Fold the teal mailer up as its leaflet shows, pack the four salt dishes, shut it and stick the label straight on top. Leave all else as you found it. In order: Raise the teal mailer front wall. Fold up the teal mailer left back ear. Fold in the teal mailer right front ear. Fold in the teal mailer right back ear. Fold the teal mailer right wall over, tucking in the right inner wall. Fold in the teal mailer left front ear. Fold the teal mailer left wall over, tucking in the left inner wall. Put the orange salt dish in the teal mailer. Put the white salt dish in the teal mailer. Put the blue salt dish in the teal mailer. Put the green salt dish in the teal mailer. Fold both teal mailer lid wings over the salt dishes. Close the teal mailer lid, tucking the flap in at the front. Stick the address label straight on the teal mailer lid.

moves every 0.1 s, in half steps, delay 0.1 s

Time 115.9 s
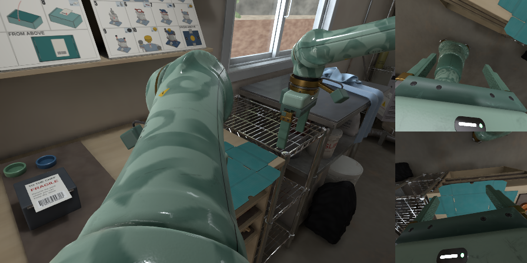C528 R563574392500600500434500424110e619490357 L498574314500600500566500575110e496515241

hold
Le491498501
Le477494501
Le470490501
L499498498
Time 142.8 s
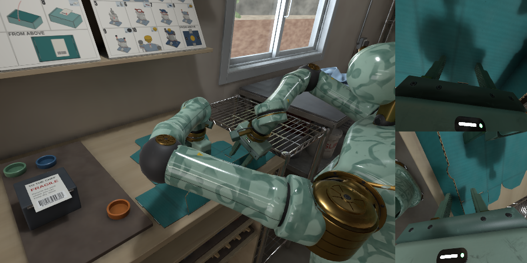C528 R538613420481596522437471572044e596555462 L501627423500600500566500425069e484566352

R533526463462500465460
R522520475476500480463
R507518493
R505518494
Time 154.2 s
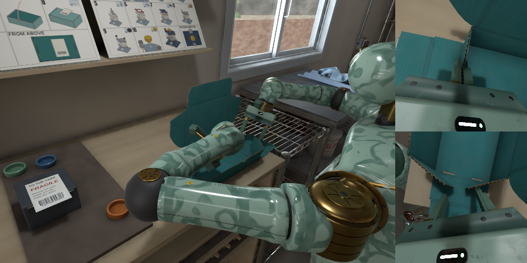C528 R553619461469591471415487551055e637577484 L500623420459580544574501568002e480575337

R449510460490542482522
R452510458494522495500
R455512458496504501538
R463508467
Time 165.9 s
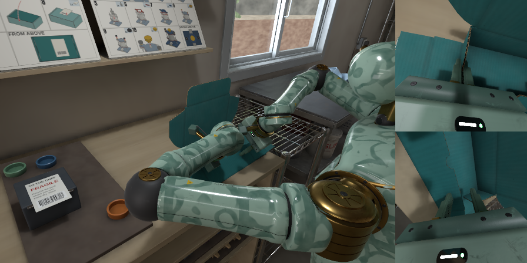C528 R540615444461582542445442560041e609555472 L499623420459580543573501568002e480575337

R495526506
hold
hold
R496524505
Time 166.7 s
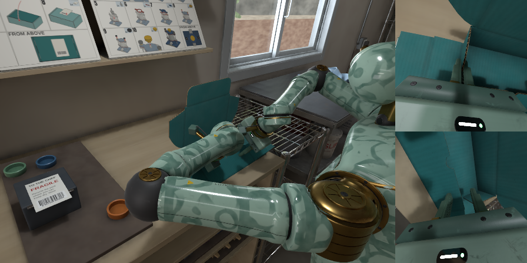C528 R539616444461582542445442560042e609555472 L499623420459580543573501569002e480575337

hold
hold
hold
hold
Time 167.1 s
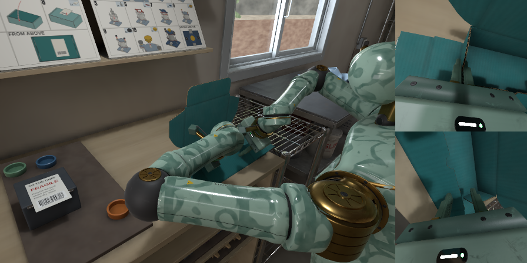C528 R539616445461582542445442560042e609556472 L499623420459580543573501568002e480575337

hold
hold
hold
hold
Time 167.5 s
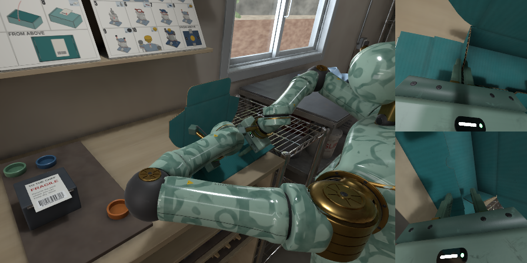C528 R539616445461582542445442560042e609556472 L499623420459580543573501568002e480575337

hold
hold
hold
hold
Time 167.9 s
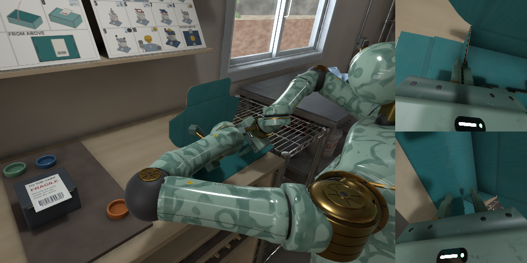C528 R539616445461582542445442560042e609556472 L499623420459580543573501568002e480575337

hold
hold
hold
hold
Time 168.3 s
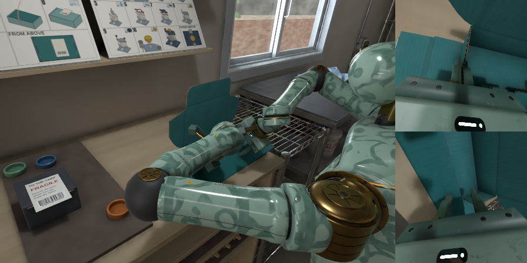C528 R539616445461582542445442560042e609556472 L499623420459580543573501568002e480575337

hold
hold
hold
hold
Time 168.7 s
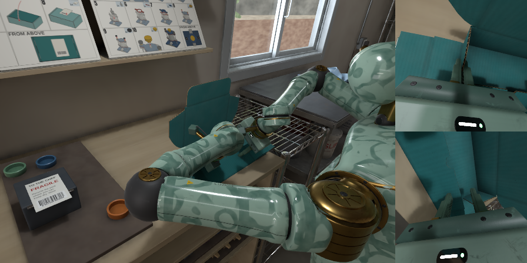C528 R539616445461582542445442560042e609556472 L499623420459580543573501568002e480575337

hold
hold
R499520503
R498522504
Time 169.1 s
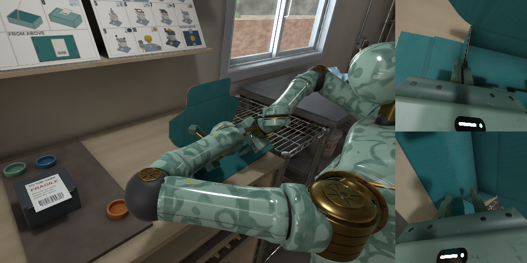C528 R539617445461582542445442560042e609556472 L499623420459580543573501568002e480575337

R498522504
hold
hold
R501516502
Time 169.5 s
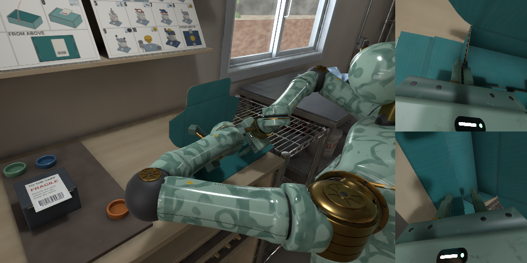C528 R539617445461582542445442560042e609556472 L499623420459580543573501568002e480575337

R508494494494500495500
R516470484490500490500
R523464477484500484500
R527468476477500477489
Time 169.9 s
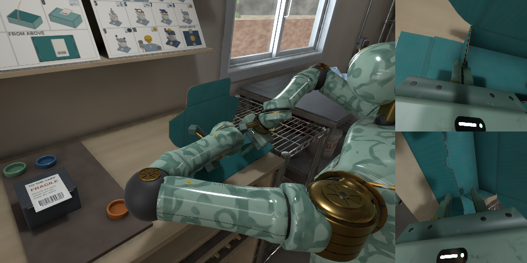C528 R542612442467587536440451564045e610553472 L499623420459580543573501568002e480575337

R538464481469500468500
R554454487460500467475
R589464500442498479500
R620484510432496493500
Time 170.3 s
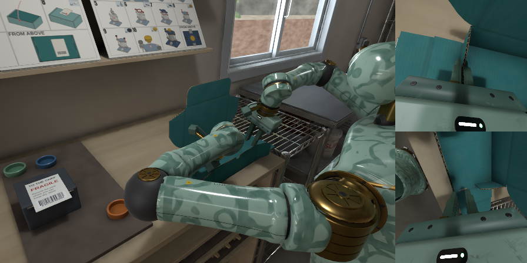C528 R555603439484599505433485573020e622554478 L499623420459580543573501568002e480575337

R625504509447496507500
R604524497469498514500
R560552495483498511500
R522568500490500507500
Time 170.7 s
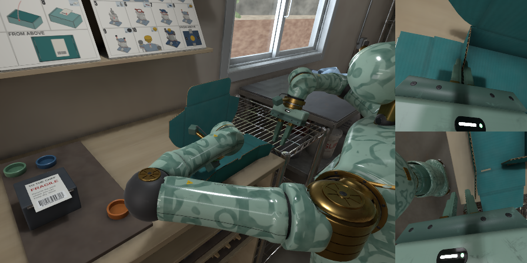C528 R576607439477595480432499573020e648566484 L499623420459580543573501568002e480575337

R503548501494500502500
hold
hold
hold
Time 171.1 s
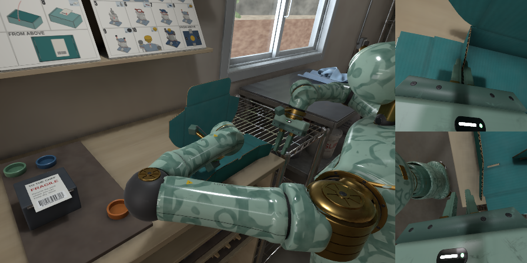C528 R577615439475594476432500573020e654573485 L499623420459580543573501568002e480575337

R481520518492516498506
R460538534486530497536
R450530534488532493500
R447516522492526491522
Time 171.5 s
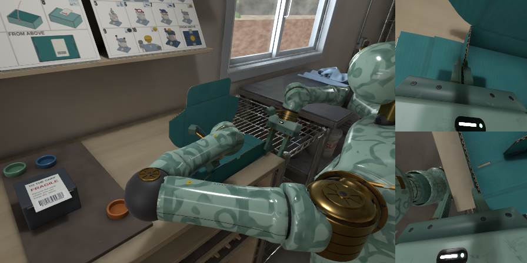C528 R570618445472593475445506583055e652576485 L499623420459580543573501568002e480575337

R441514502497510495500
R431508484501492502484
R423504468505476504500
R423502458511464505473
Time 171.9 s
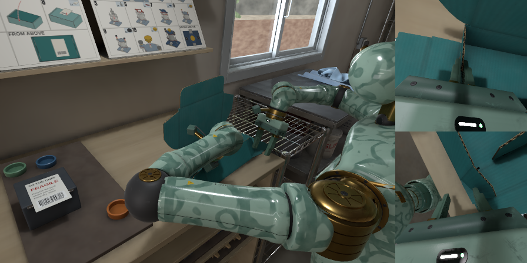C528 R559619445475594477447506584053e638575484 L497623419456580541571502571008e480575337

R437500454514450507500
R455500451514442510490
R469500461510456510500
R494500480503478508500
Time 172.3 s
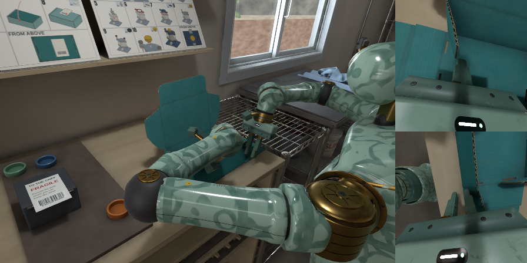C528 R550618437479596480423496563016e625572482 L499625419459581542573501569000e480576337

R500500490501490504500
R502500496499496503500
hold
hold
